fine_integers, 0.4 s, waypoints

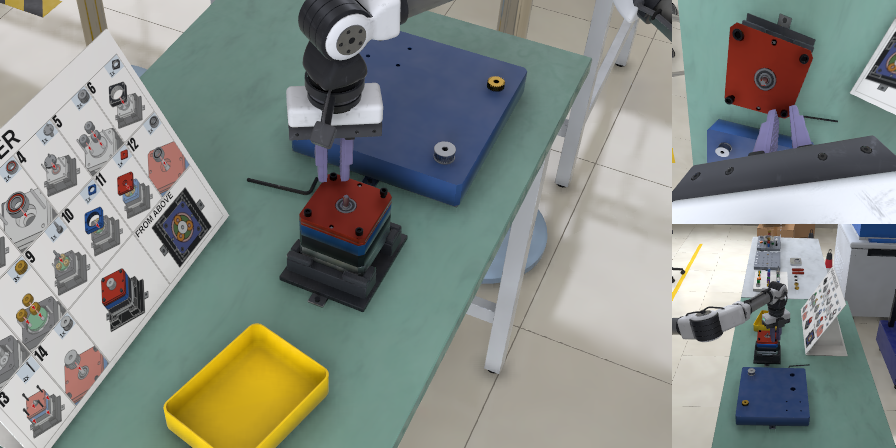R 749 219 117, 0 1 -100, 76 65 0, 17. Camera 203 979 1024, 39 -55 -73, -81 -59 1
74869,21896,11666,-13165,-28501,-96,1665

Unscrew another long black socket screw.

74936,21954,11691,-22932,-21362,-132,0
